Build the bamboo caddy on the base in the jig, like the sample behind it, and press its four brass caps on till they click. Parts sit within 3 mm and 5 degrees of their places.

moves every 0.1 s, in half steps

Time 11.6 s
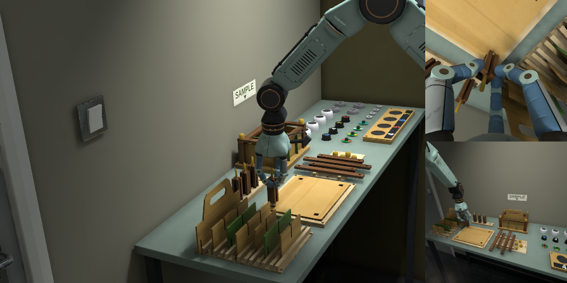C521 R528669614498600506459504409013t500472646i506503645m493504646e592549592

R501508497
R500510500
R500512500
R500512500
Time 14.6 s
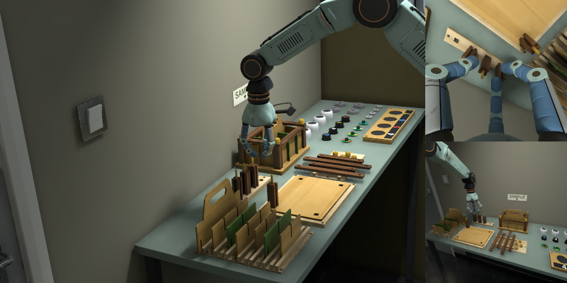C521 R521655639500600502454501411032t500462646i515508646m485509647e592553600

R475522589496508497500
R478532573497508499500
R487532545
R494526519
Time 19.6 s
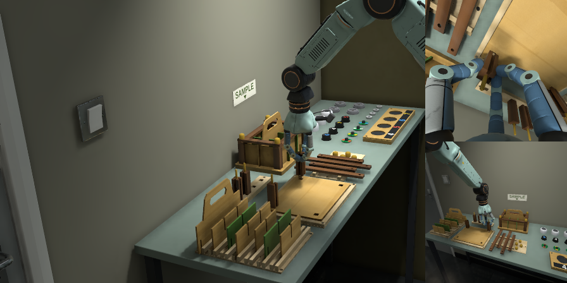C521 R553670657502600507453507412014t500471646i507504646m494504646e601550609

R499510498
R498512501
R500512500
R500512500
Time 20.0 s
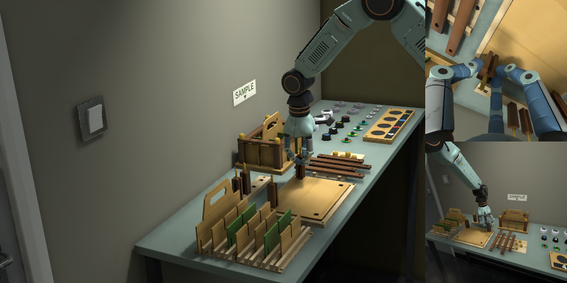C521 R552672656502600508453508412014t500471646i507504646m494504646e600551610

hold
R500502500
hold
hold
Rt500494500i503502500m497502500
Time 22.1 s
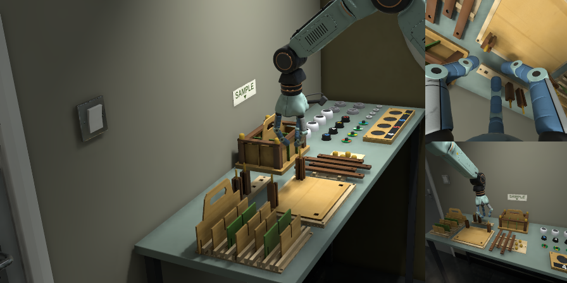C521 R544654653502600507452507413032t500463646i515509646m485508647e602546605

R398500466494502501500
R394510463494502501500
R397512464495502503500
R405522467495502503500
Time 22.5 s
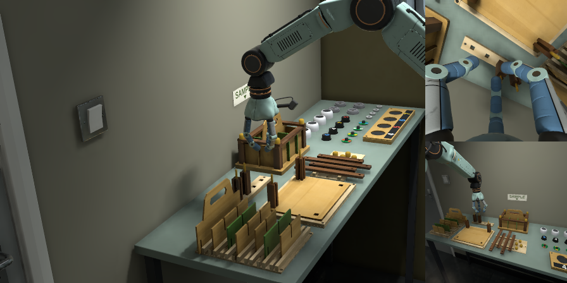C521 R522655645502600502450503413032t500463646i515509646m485508647e590557605

R422536474
R452540484496500502500
R480534492
R497518499
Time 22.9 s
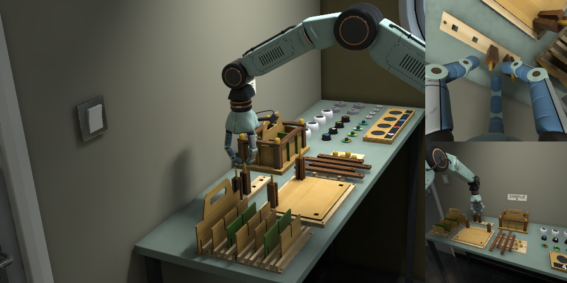C521 R510663641501600500450500413032t500463646i515509646m485508647e582567606

hold
R500500500
hold
R500502500
R500512500500502500500
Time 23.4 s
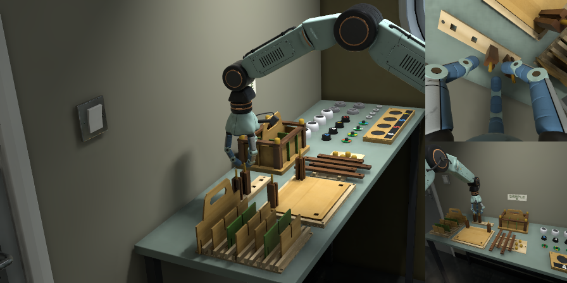C521 R510663641501600500450500413032t500463646i515509646m485508647e582567606

R500524500
R500534500
R498536501
R500534500
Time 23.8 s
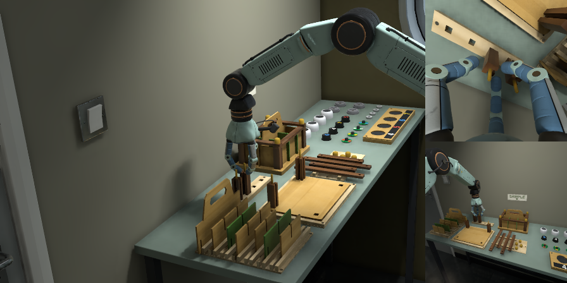C521 R510670641501600500449500414032t500463646i515509646m485508647e580570607

R500528500
R500514500
hold
hold
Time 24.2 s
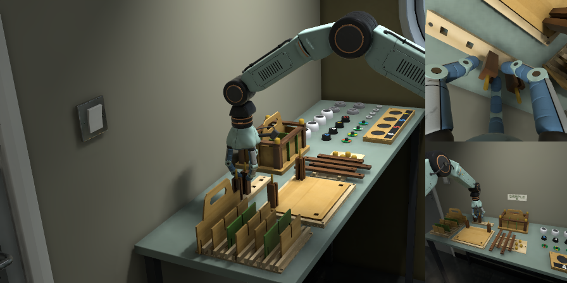C521 R510674641501600500449500414032t500463646i515509646m485508647e579571607

hold
Rt500504500i496498500m505497500
hold
Rt500504500i496498500m505497499
Rt500504500i496497500m505497499
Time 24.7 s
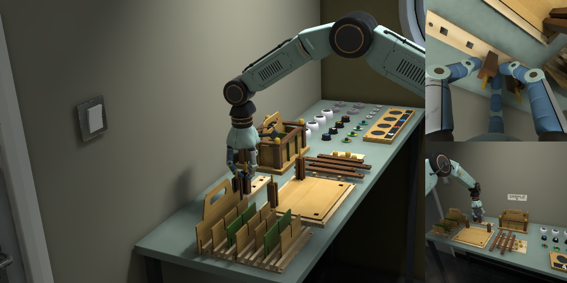C521 R510674641501600500449500414023t500467646i512507647m490506647e579571607

Rt500504501i496497500m505497500
Rt500504500i496497500
Rt500499500i495498500m504497500
R500498500t500502499i498499498m502498498
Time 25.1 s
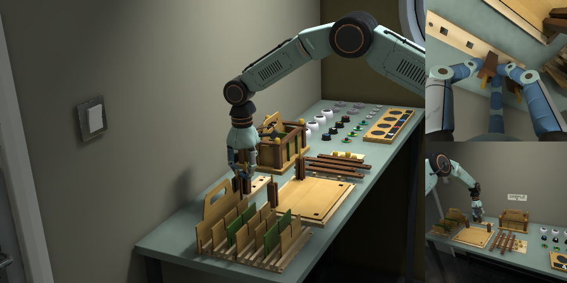C521 R510674641501600500449500414016t500469647i508504647m494504648e579571607

R500488500t500507498i493496495m507495495
R500470500t500511497i489494493m511493492
R500440500t500508498i492495495m509495495
R500414500500502500500
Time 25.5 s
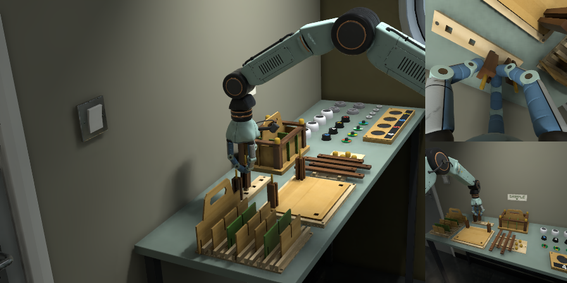C521 R510666641501600500449500414013t500470646i507504646m495504646e581568606

R506398495500506500500m508495495
R515392486500516500500
R534416470500534500500
R550448457500552500500t500509497i490495494m510494493
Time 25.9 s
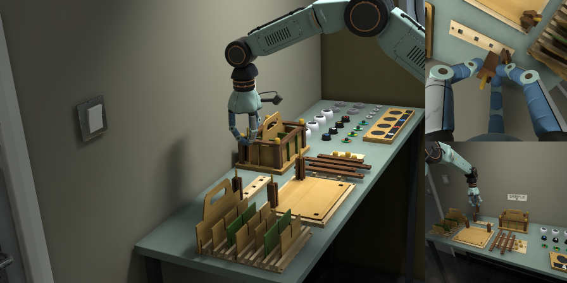C521 R514645638500600500438500422013t500470647i507504646m495504646e589556602

R559482448499562498500t500508498i491495495m509495495
R560502446499564498500t500509497i490495494m510494494
R559512448499564498500t500510497i489494493m511493493
R559512448500564500500i488493493m512493492
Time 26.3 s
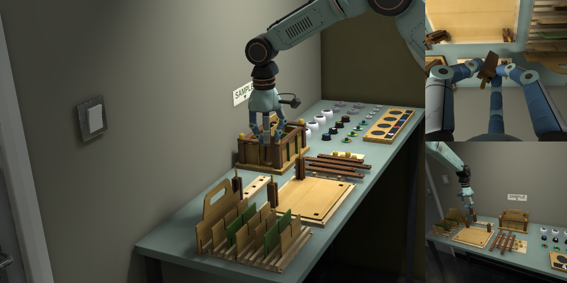C521 R527644627501600500409501459013t500471646i507504646m495504646e599545595

R561512447500564500500
R563512446497564499500
R561512447497564499500
R559516448499564498500
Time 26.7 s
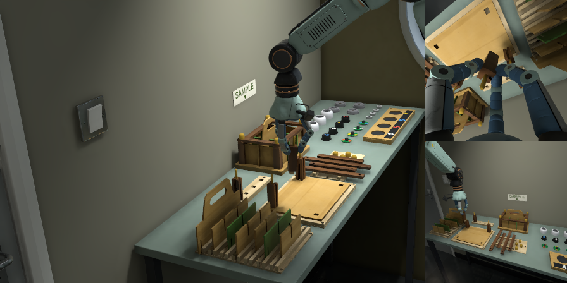C521 R541647615500600500400500506013t500471647i507504646m495504646e609537588

R559532448500564500500
R555552453500558500500
R540574464499542498500
R521582480499524498500
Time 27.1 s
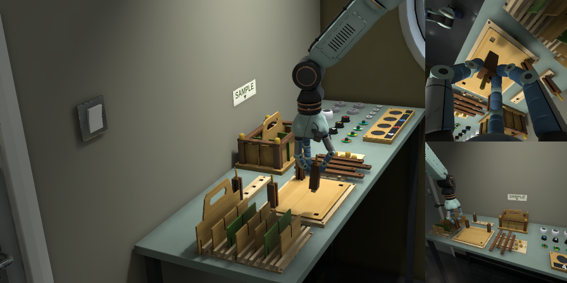C521 R553658605501600500411500546013t500471647i507504646m495504646e612535586

R507566492
R501540497498504501500
R502518499t500508498i490494494m510494494
Rt500507498i492495495m508495495
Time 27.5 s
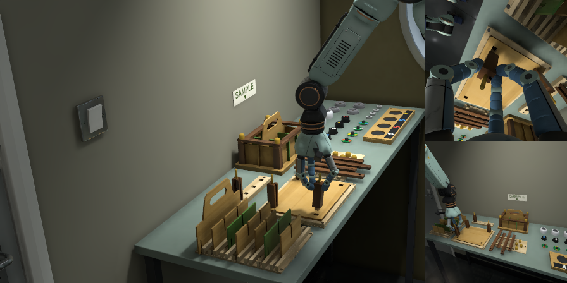C521 R554668604501600500414501551013t500471647i507504646m495504646e606538587

hold
hold
R497502499499498498500
R494504496497498495500
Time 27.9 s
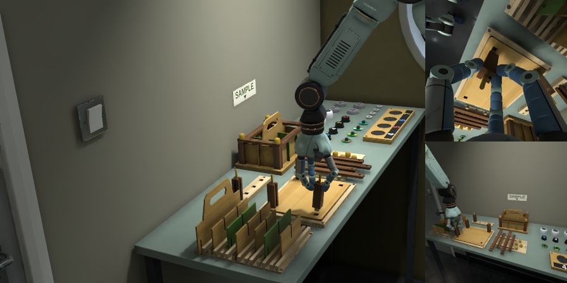C521 R554668604502600499414502550013t500470647i507504646m495504646e606538588

R493504495496498493500
R490504494496500493500
R490504494496500491500
R491506496496498491500
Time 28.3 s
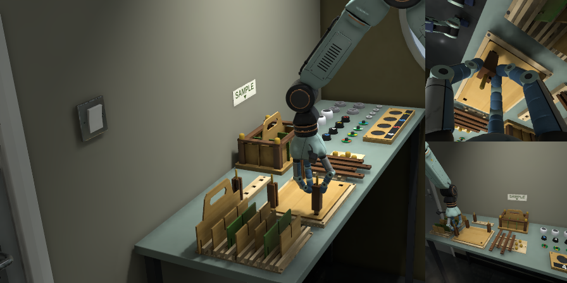C521 R552669602508600496414509550013t500470647i507504646m495504646e602541588

R496508497
R499510498
R500510500
R500512500
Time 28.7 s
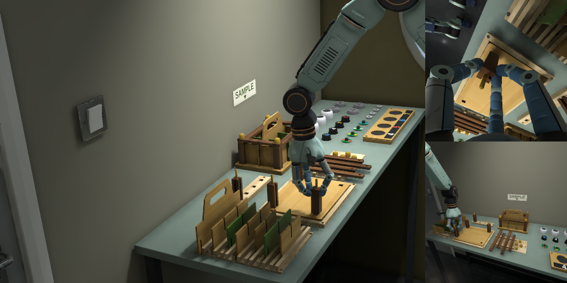C521 R551671602509599495413510549013t500470647i507504646m495504646e600543589

R500512500
R500508500
R500504500
hold
hold
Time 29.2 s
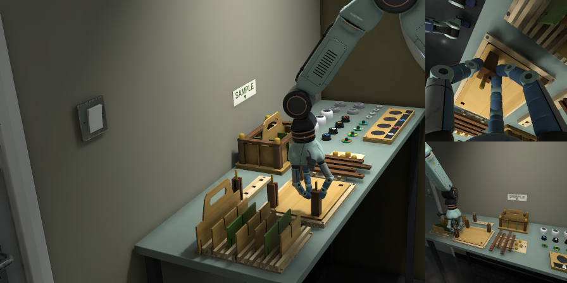C521 R551673602509599495413510549013t500470647i507504646m495504646e599543589

Rt500494500i503502500m497501500
Rt500495499
Rt500496499m497501500
Rt500494500i503502500m497502500
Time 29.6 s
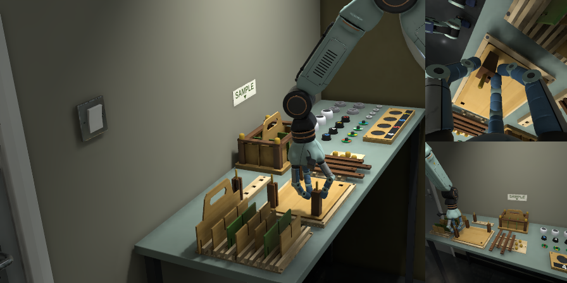C521 R551673602509599495413510549020t500466646i509505646m492504646e599543589

Rt500496501i503502500m497502500
Ri503502500m497502500
Ri504502501m497502500
Rt500501500m497502500
